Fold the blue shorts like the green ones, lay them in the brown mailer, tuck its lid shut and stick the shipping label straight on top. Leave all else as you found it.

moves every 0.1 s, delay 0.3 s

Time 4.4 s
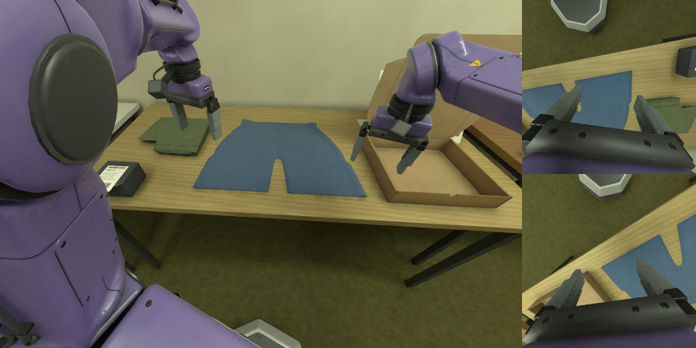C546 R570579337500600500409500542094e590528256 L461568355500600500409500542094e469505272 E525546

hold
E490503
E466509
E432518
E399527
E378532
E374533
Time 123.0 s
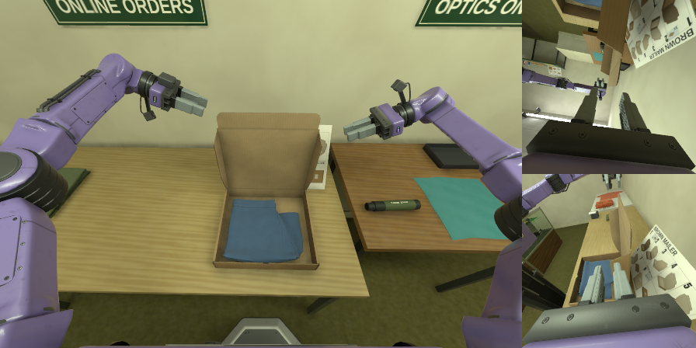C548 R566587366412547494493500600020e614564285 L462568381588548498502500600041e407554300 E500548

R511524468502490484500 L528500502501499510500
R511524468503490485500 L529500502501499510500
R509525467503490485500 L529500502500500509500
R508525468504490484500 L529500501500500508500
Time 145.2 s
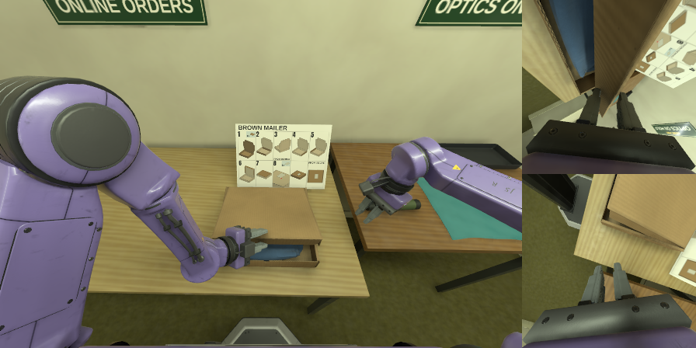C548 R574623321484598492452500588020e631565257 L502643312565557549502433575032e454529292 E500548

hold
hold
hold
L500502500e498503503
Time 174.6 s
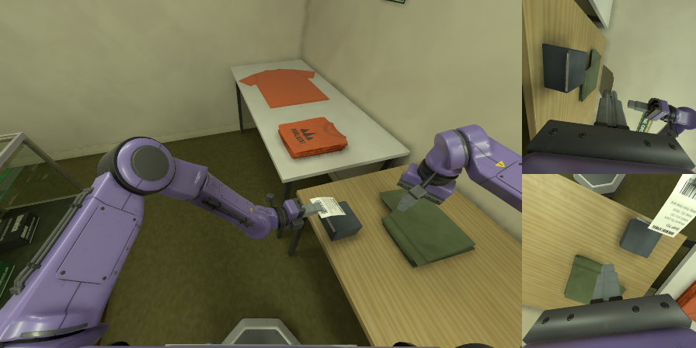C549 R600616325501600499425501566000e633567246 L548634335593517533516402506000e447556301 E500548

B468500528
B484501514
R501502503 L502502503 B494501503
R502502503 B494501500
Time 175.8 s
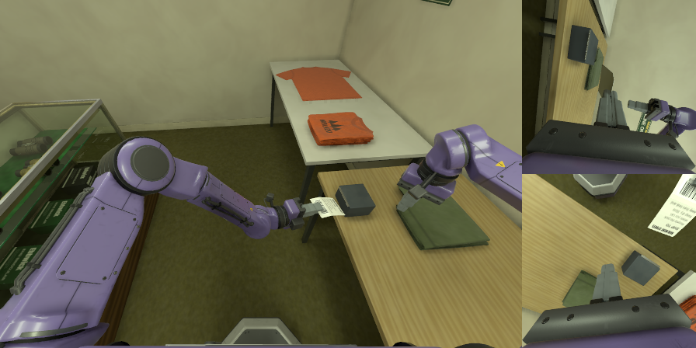C548 R600616325501600499425501566000e633567246 L548633336593517533516402506000e449557304 E500548

B439501501
B435501502
B432500502
B429500502
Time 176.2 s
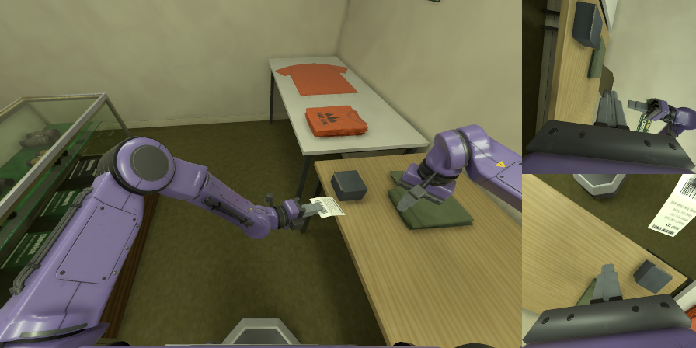C548 R600616325500600499425501566000e633567248 L548633336593517533516402506000e448557306 E500548

B427500501
B426500500
B425500500
B425500499
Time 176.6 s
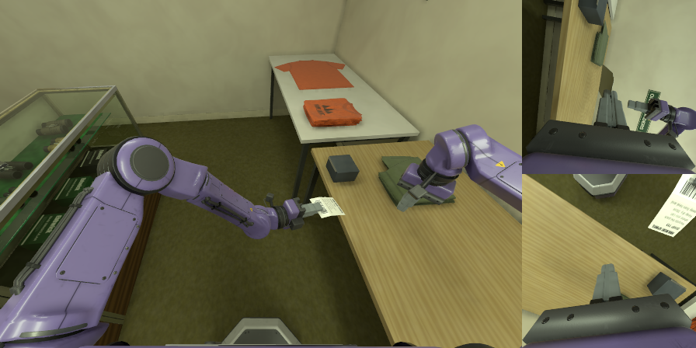C548 R600616325500600499425501566000e633567248 L548634336593517533516402506000e448556306 E500548

B426500499
B427500500
B428500500
B431500500
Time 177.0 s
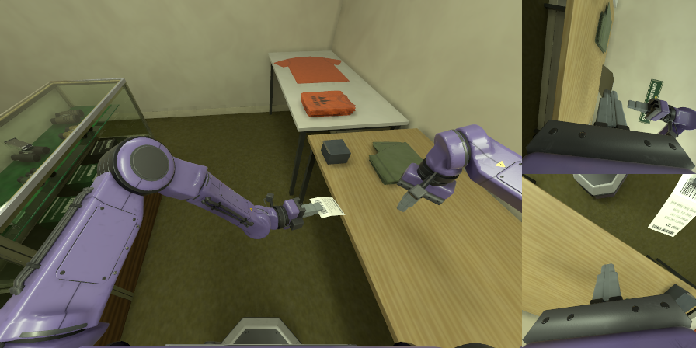C548 R600616325500600499425501566000e633567245 L548633336593517533516402506000e448557303 E500548

B434500500
B438500500
B442500499
B447501499
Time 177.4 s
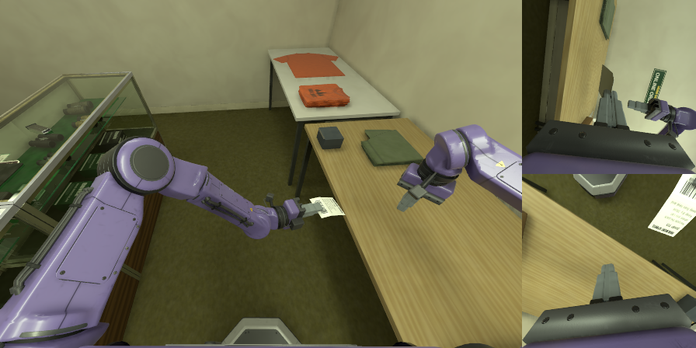C548 R600616325500600500425501566000e633567246 L548633336593517533516402506000e448557304 E500548

B452500500
B457500501
B463500501
B470500499
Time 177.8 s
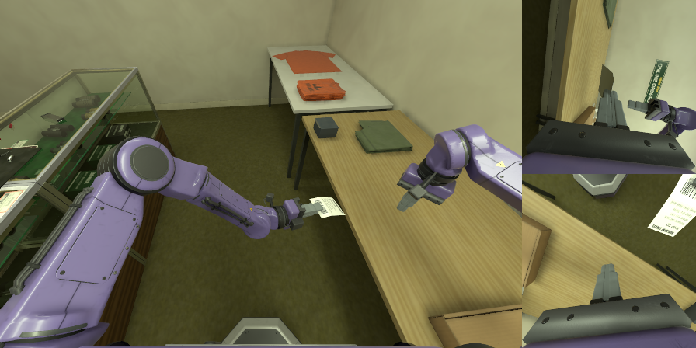C548 R600616325500600500425501566000e633567247 L548633336593517533516402506000e448557304 E500548

B477500500
B483500500
B490500500
B496500499
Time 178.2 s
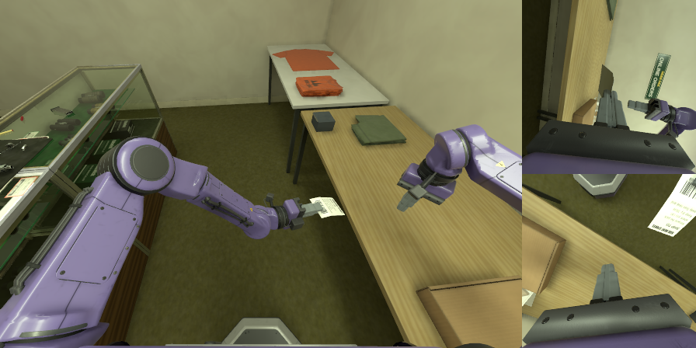C548 R600616325501600500425501566000e633568248 L548633336593517533516402506000e448557306 E500548

B499500493
B499500484
B499500473
L502499498 B498500464
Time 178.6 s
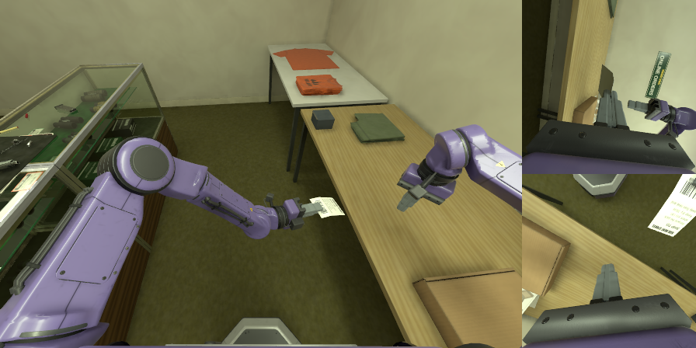C548 R600616325501600500425501566000e633567249 L548633336593517533516402506000e448556307 E500548

R502500498 B497501455
R501500498 B496501447
B496501441
R500499499 B496501435
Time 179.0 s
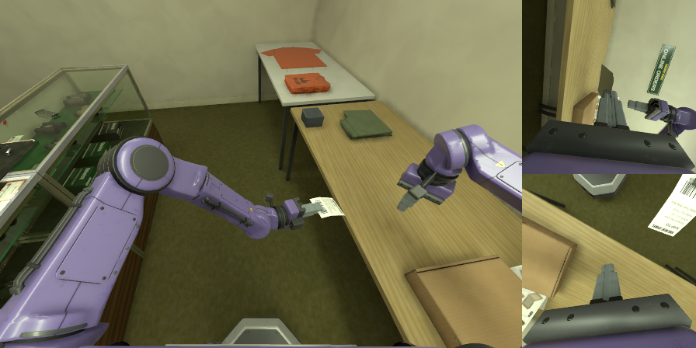C548 R600616325501600499425501566000e633567246 L548633336593517533516402506000e450556307 E500548

L501500499 B495501429
B495501423
R501500499 B495501420
B495501418
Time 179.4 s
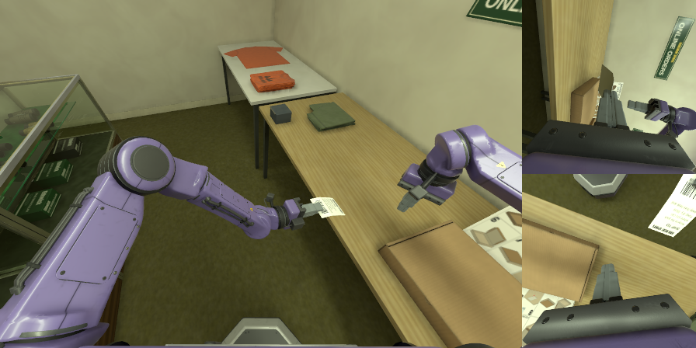C548 R600616325501600499425501566000e634568244 L548633336593517533516402506000e451556307 E500548

R500500499 B494501417
B494501417
B495501418
B495501420
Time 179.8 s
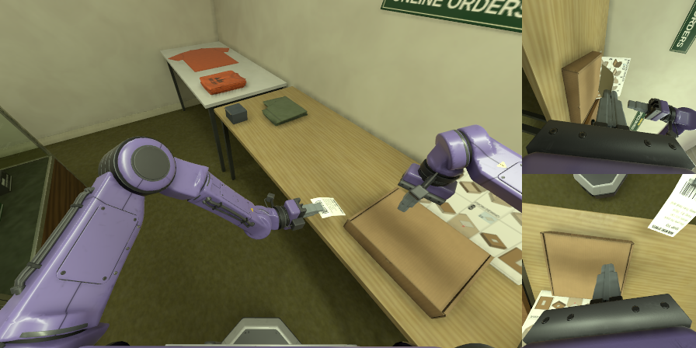C548 R600616325500600499425501566000e634568243 L549633336593517533516402506000e451557307 E500548

B495501423
B496501428
B496501434
B496501440
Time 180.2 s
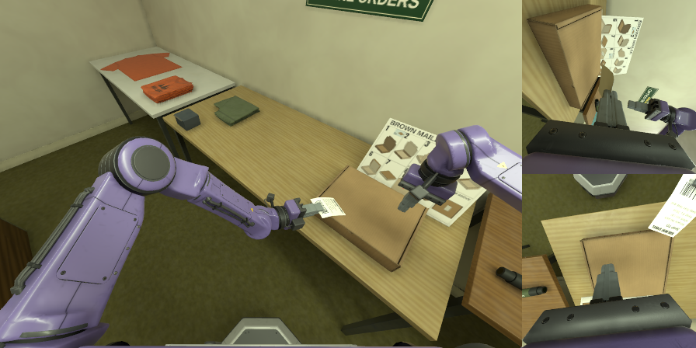C548 R600616325500600499425501566000e633568248 L549633336593517533516402506000e448557306 E500548

B497501447
R499500500 B498501455
R498500501 L498500501 B498501464
R498500502 B498501473
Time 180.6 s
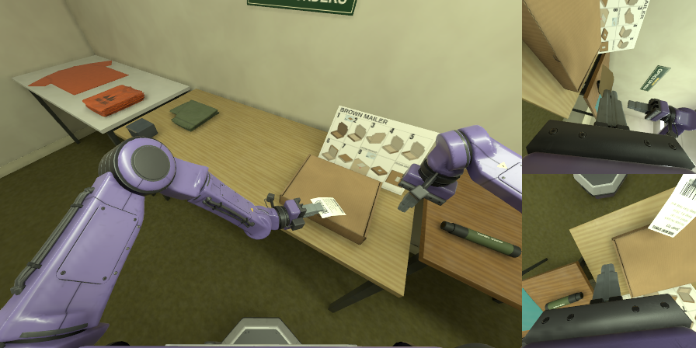C548 R600616325500600500425501566000e633568245 L549633336593517533516402506000e450557307 E500548

B499501483
R498499501 L498500501 B501501491
L498500501 B508501492
B520501481
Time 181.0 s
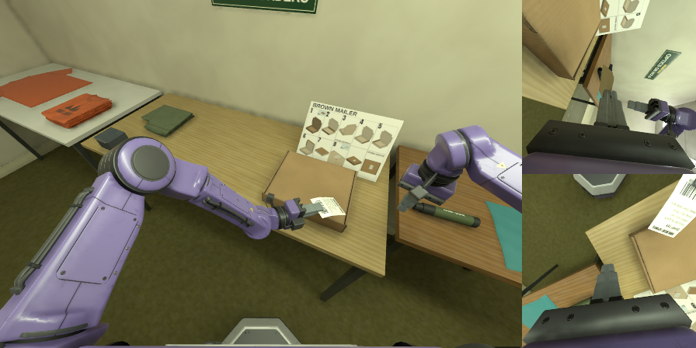C548 R600616325500600500425501566000e633568248 L548633336593517533516402506000e449557307 E500548

R500501503 L500501502 B535500464
R502503504 B548498446
B556497438
B560496437
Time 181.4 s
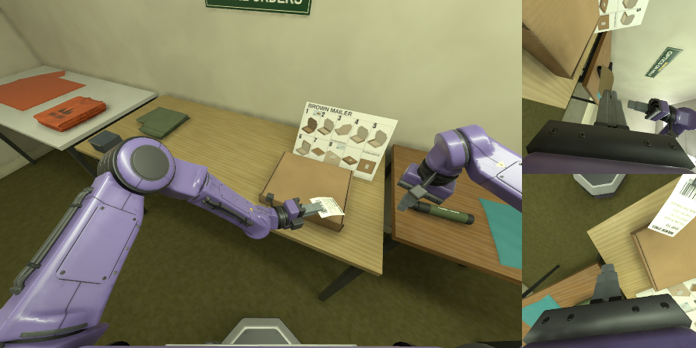C548 R600615326501600500425500566000e634568251 L548633337593517533516401506000e450557311 E500548

L502500500 B558496439
B552496446
B541497457
B527498471
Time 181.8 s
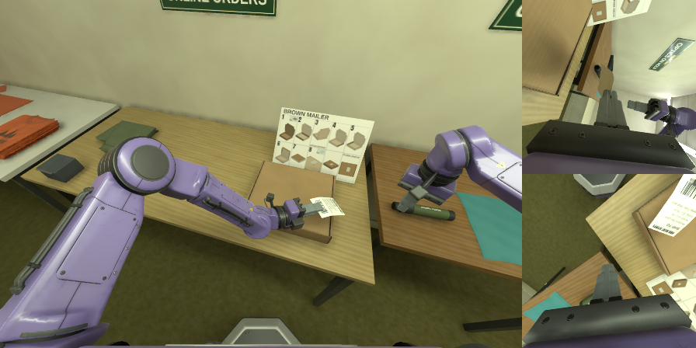C548 R600616325500600499425501566000e633568248 L548634336593518533516402506000e450556310 E500548

R499498497 L499498497 B512498486
R498497496 L498498496
hold
hold
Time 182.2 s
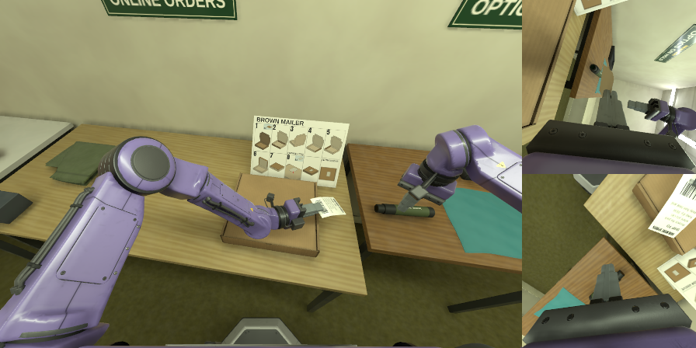C549 R600617324500600499425501566000e633567246 L548634335593518533516402507000e448556305 E500548

hold
hold
hold
hold
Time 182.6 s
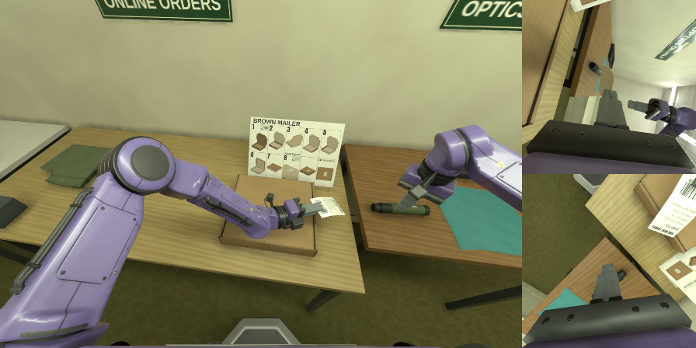C548 R600616325501600500425501566000e633567249 L548633336593517533516402506000e449557307 E500548

hold
hold
hold
hold
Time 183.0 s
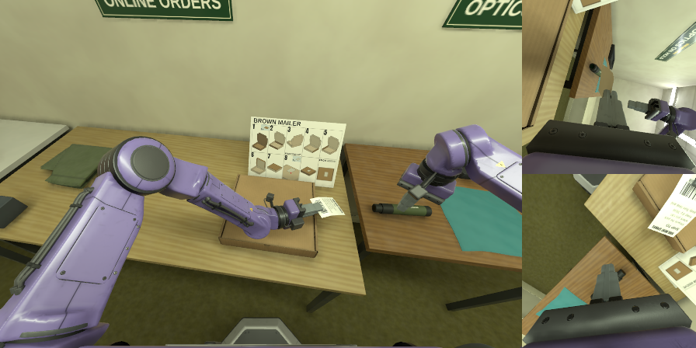C548 R600616325500600499425501566000e633567249 L548633336593517533516402506000e448557307 E500548

R499500502500503500500 L498500500500498500500 B500500500
R497500503500506500500 L495500500500496500500
R495500506500511500500 L491500500500494500500
R493501509500514500500 L489500502500492500500
